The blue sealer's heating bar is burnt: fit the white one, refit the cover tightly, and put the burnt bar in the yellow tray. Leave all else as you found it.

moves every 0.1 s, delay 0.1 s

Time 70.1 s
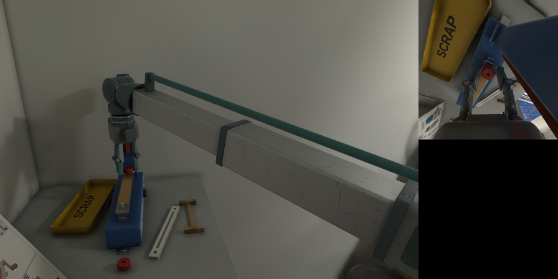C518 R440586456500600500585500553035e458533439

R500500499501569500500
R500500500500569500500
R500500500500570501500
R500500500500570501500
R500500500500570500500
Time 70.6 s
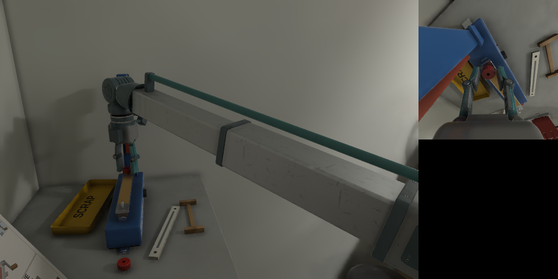C518 R440586456500600500590500456035e458533439

R500500500500569500500
R500500500500569500500
R500500500500569500500
R500500500500568500500
R500500500500559500500
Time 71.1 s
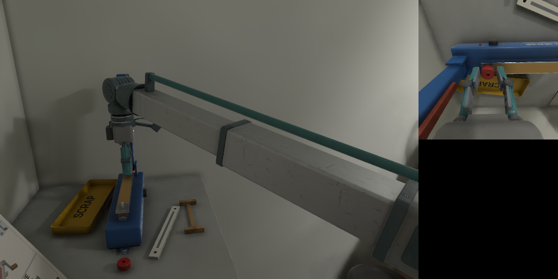C518 R440586456500600500509500400035e458533439

R500500500501545500480
R500500500501517500500
R500500500500489500500
R500500500500461500500
R500500500500444500500
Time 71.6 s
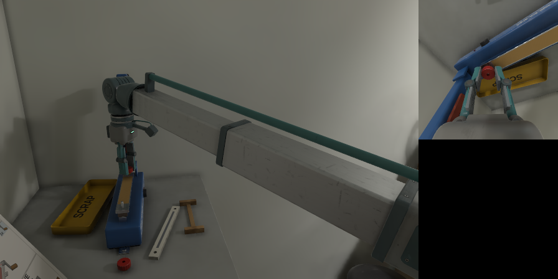C518 R440586456500600500474500403027e458533439

R500500500500434500500
R500500500499431500500
R500500500499431500500
R500500499500431500500
R500499499500431499500
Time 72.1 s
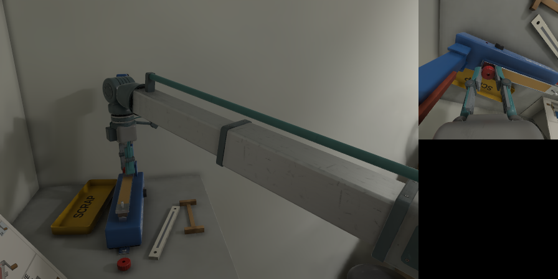C518 R440586456500600500564500423027e458533439

R500499499500430499500
R500499499499430499500
R500499500499430499500
R500499499499431499500
R500499499500431499500
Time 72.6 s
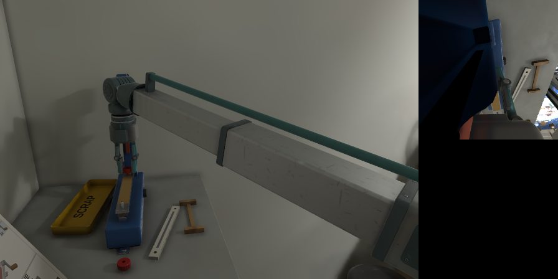C518 R440586456500600500599500514027e459533439

R500499499500431499500
R500499499500430499500
R500499499500430499500
R500499499500430499500
R500498499500431499500
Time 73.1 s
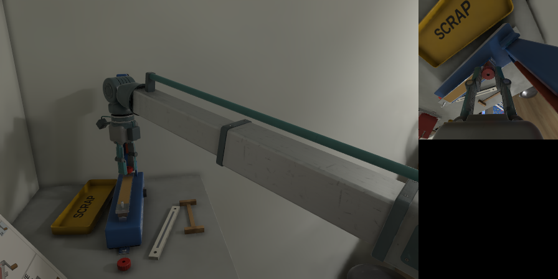C518 R440586456500600500540500592027e459533439

R500498499500431499500
R500499500500431500500
R500500500500432500500
R500500500500440500500
R500500500500452500500
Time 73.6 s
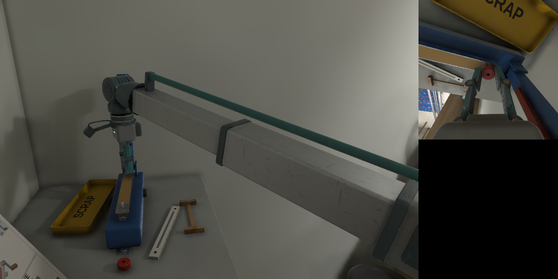C518 R440585456500600500444500583027e458533439

R500500500500470500500
hold
hold
hold
hold
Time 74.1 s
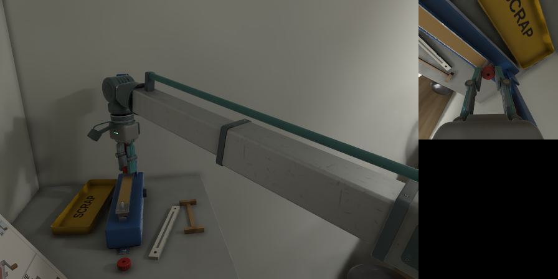C518 R440585456500600500419500558027e458533439

R500488499
R499479495500502500500
R496476479500509500500
R492482460500516500500
R488490444500523500500
R487493436500526500500
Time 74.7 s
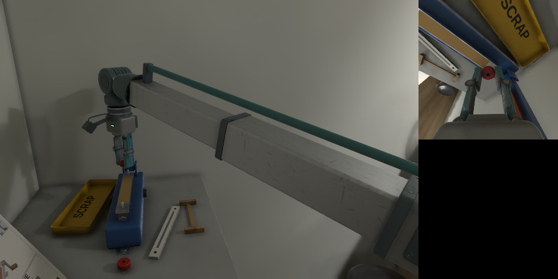C518 R439579450500600500424500565027e457527434

R486495432500528500500
R486498431499528500500
R487507433499529500500
R487518435499530500500
R488532441500530500500
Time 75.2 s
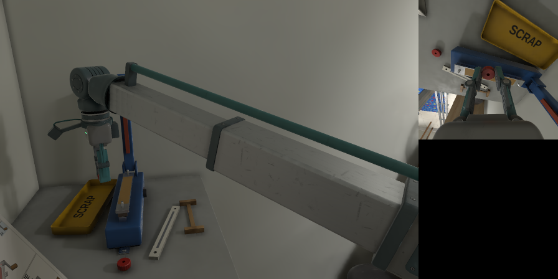C518 R433577422500600500456500590027e453526408

R489541446500530500500
R490549452500529500500
R491553456500529500500
R493550463500525500500
R494544470500521500500
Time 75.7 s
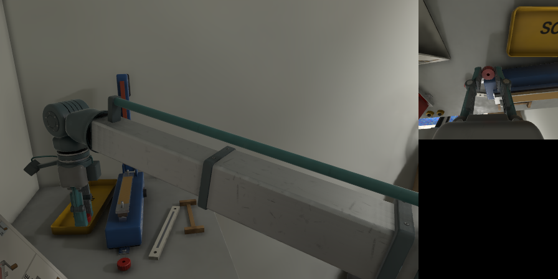C518 R428594399501600500498500600027e450541387

R496534481500513501500
R498526490500507501500
R499515496
hold
R500502500
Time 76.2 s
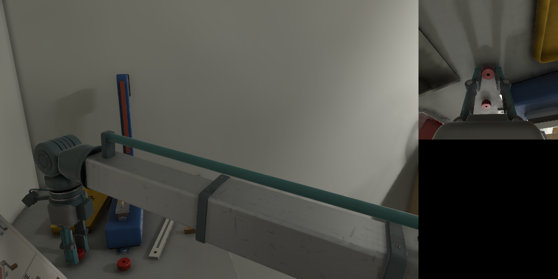C518 R427609391500600501518499598027e449554379

hold
hold
R500500500
hold
hold
hold
R500500500500500500516
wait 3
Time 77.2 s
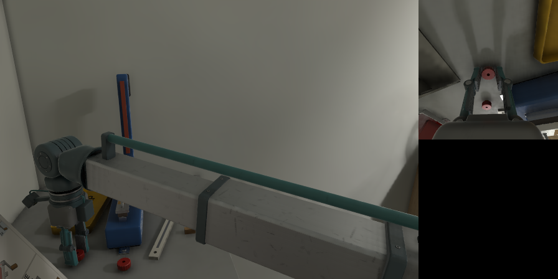C518 R427609391500600501518499598035e449554379

hold
hold
R500495501500500500503
R501483501500502500500
R503470505502507500500
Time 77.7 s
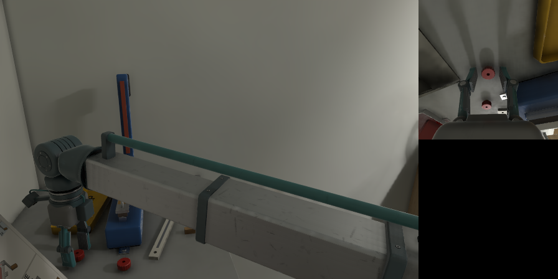C518 R427608391500600501518499598046e449554379

R507459511505518501500
R510454518508527503500
R513453523509534504500
R514457526510536505500
R516463530510536506500
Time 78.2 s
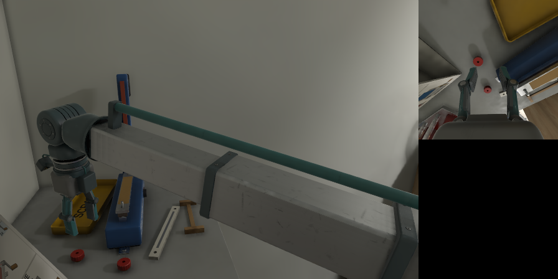C518 R430591397498600510548492587046e452540380

R518470533510536508500
R521477538510535509500
R523484541510535510500
R524490544509535511500
R524495543509533511500
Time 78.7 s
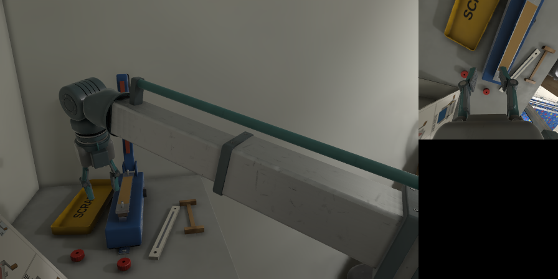C518 R439580412496597526586491550046e461530384

R521498538507527510500
R516499527505520508500
R509499515503511505500
hold
R500500501
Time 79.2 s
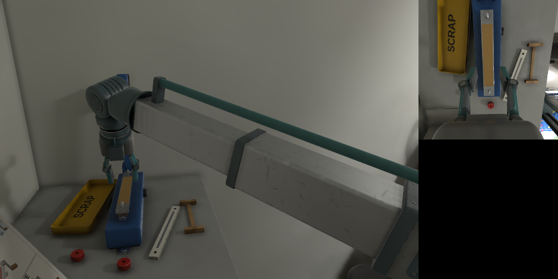C518 R446578425494593535598500518046e470531391

hold
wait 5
R498509507
R497517514
R496523519
R496522518
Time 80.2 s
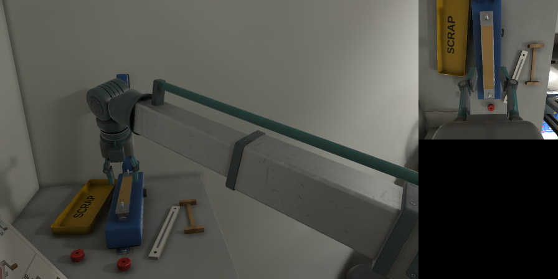C518 R445581427494593535598500518046e469533393

R498519513
R498516509
R499510505
hold
hold
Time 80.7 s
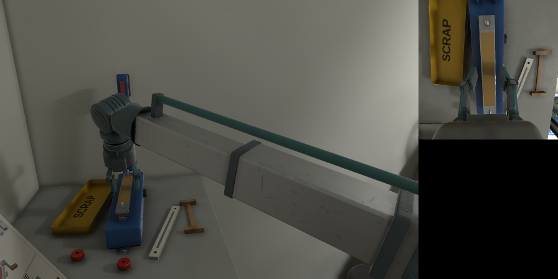C518 R444589432494593535598500518046e468540398

R500500500500500500472
hold
hold
hold
hold
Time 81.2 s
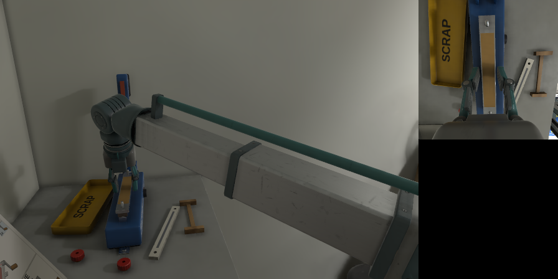C518 R444589433494593535598500518031e468540398

hold
R500499499
R500490499
R500479500
R500471500
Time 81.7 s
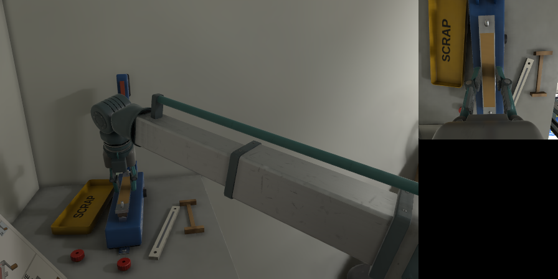C518 R444588432494593535598500518029e468539398

R500471500
R500480500
hold
hold
hold
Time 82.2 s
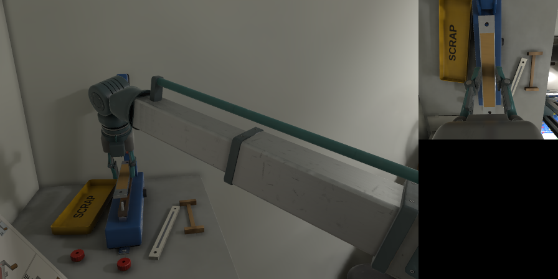C518 R444579432494593535598500518029e468531398

hold
R508500511500502500500
R517500523500503500500
R528504537500505500500
R534510544500507500500
R534522545500508500500
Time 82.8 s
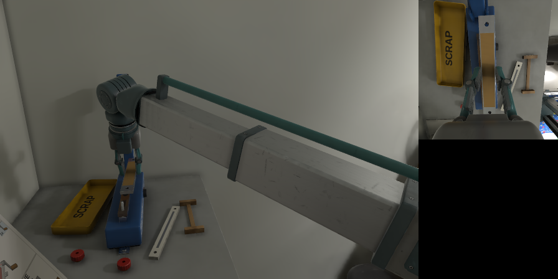C518 R449579439495593535599500515029e471531404

R532533542500509500500
R526545535500508500500
R521553528500507500500
R516552521500506500500
R512547515500505500500
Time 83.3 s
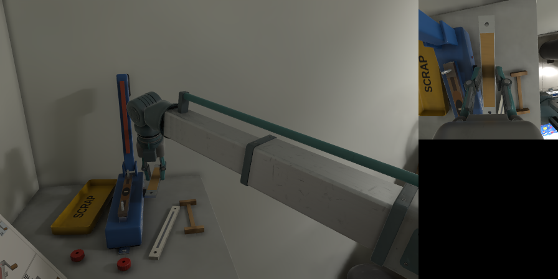C518 R461593455499593535600500504029e480544419

R508537509
R504527505501502500500
R502516502
hold
hold
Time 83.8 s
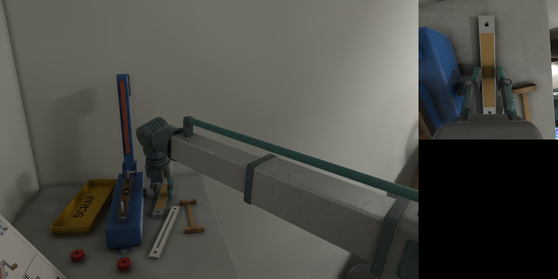C518 R465609460501593536600500499029e483558422

hold
R500501500500500500516
hold
hold
hold
hold
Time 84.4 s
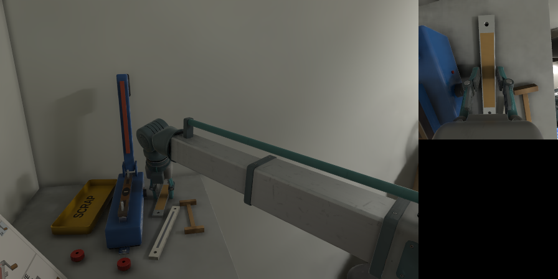C518 R465610460500593536600500499040e483558422

hold
R499492499500500500493
R499479498
R496464493500498500500
R492452485500496500500
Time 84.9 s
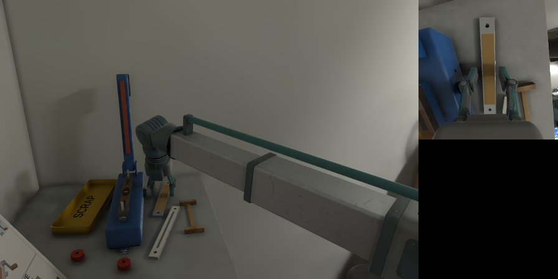C518 R465606459500593536600500499041e483556422

R487445477499494500500
R484443471500494500500
R481450465500493499500
R477461458500493499500
R473476451500492500500
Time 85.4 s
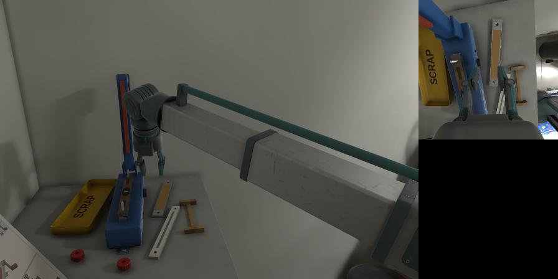C518 R459584448498593536600500507038e479537413

R470490446500493500500
R471499448500494500500
R476503457500495500500
R484504470
R491503484500498500500
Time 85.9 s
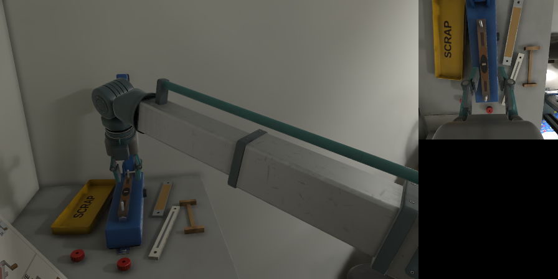C518 R447580428494593536599499517038e471532395

hold
hold
hold
R499508507
R498516514
R497522519
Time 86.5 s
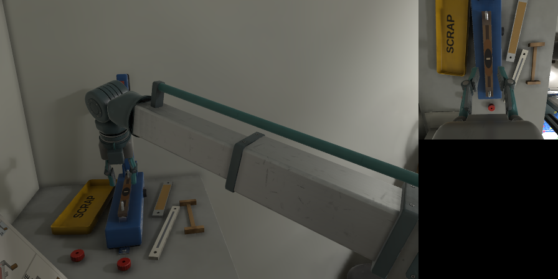C518 R445581425494593536598499518038e469533392

R497522518
R498520513
R499516509
R499510505
hold
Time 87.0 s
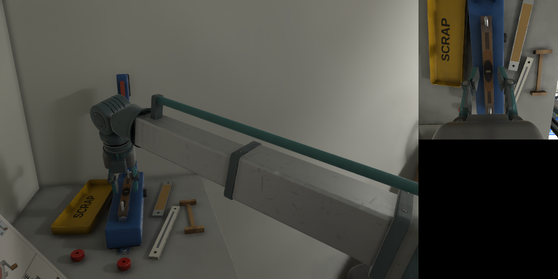C518 R444590432494593536598499518038e468540398

hold
R500501499500500500471
hold
hold
R500500500
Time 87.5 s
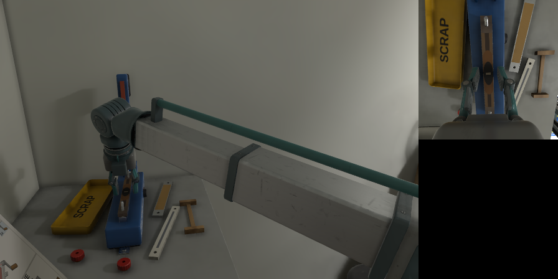C518 R444591432494593536598499518034e468542398

hold
hold
R500498500
R500492500
R500485500
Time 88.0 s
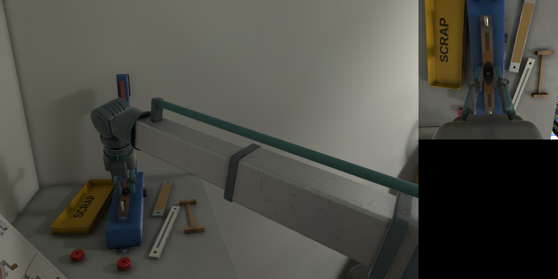C518 R444591432494593536598499518021e468542398

R500478500
R500475500
R500476500
R500479500
R500487500
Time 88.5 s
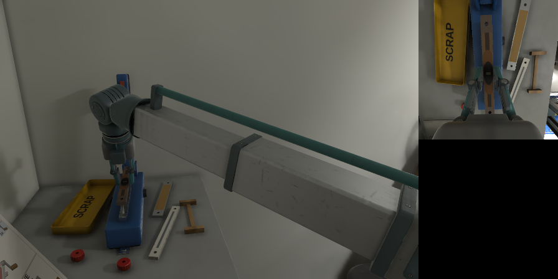C518 R444583432494593536598500518021e468534398

hold
hold
hold
R489500506500501501500
R476500512500502501500
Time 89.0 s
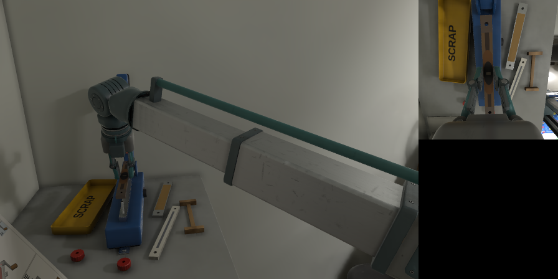C518 R444579432494593536598499518021e468531398

R460502519500503500500
R450505523500505500500
R447512525500506500500
R448520526500506500500
R454532523500506500500
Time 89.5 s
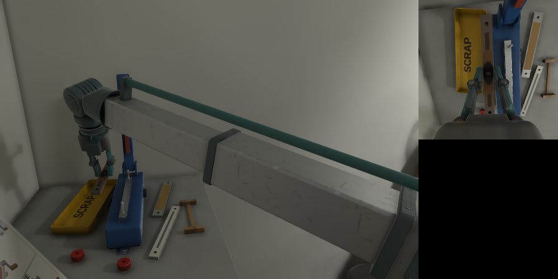C518 R426582441496593536599500511021e451532406

R461541519500505500500
R470545514500505501500
R477544511500504501500
R485536507
R491529504
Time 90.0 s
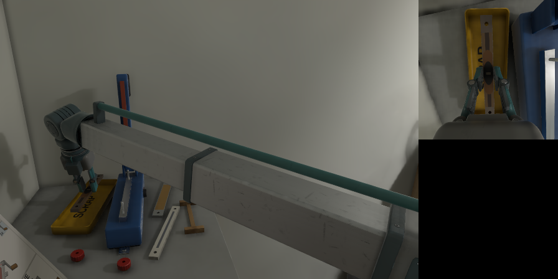C518 R412599448498593536600500504021e434547414

R496524501
R499520500
R500513500
hold
R500502500
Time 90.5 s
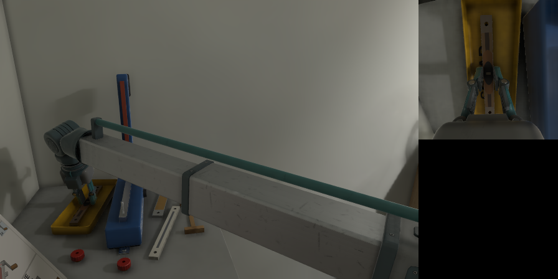C518 R410608449498593536600500504021e432556415

hold
hold
R500501500500501500511
hold
hold
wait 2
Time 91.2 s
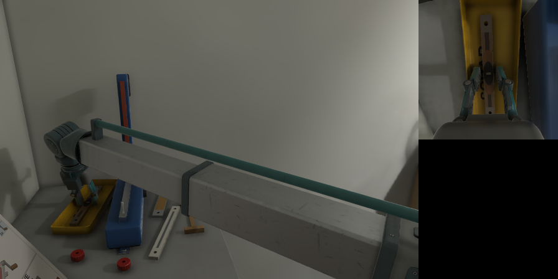C518 R410608449499593536600500503032e432557415

hold
R501493500500500500506
R502480499
R509466493
R521458485500501500500
R533455477499503500500
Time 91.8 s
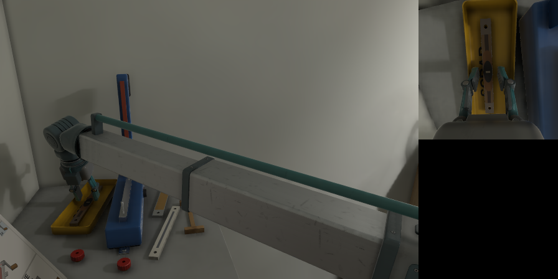C518 R411603449499593536600500503038e433552414

R540456473499504500500
R543459470499504500500
R546464468499503499500
R548471466499503500500
R551479465499504500500
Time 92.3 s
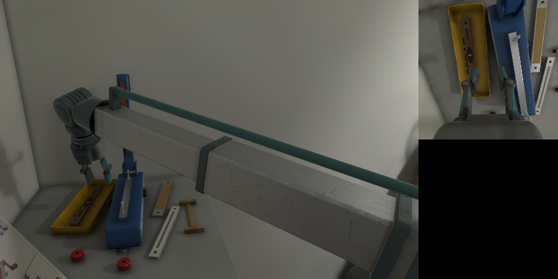C518 R427585437500594535600501498038e448536404

R553487464499504500500
R554495463499504499500
R554502463499503499500
R553510463499504500500
R551519464499504500500
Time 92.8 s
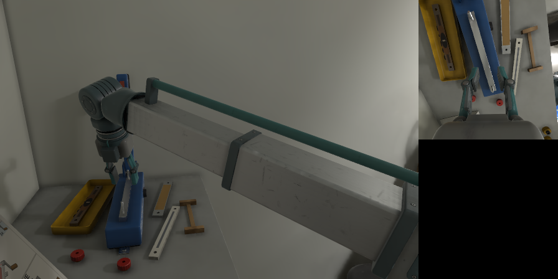C518 R450579422502594534600500493038e469531389

R548529467499504500500
R541533472499503499500
R531532479499503499500
R519524486
R509514493
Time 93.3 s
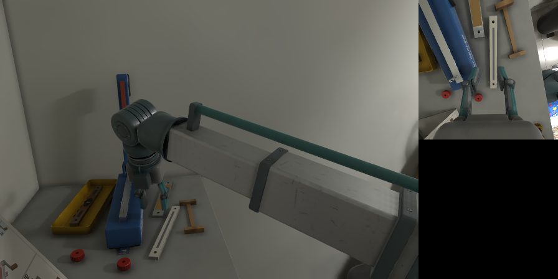C518 R469590408504594533599500488038e487541377

hold
hold
hold
R502512509
R503524518
